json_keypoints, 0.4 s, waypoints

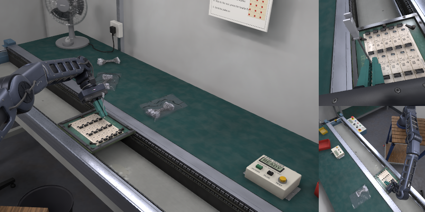R 380 825 45, 50 -50 -70, -71 -71 0, 4. Camera 628 -466 853, -1 86 -51, 100 3 3
{"arm": {"points": [319.8, 885.0, 129.2, 388.8, 833.3, 44.9, 372.0, 816.5, 44.8]}}

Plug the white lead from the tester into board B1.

{"arm": {"points": [305.9, 892.0, 119.3, 373.4, 839.0, 34.8, 359.3, 824.8, 34.8]}}
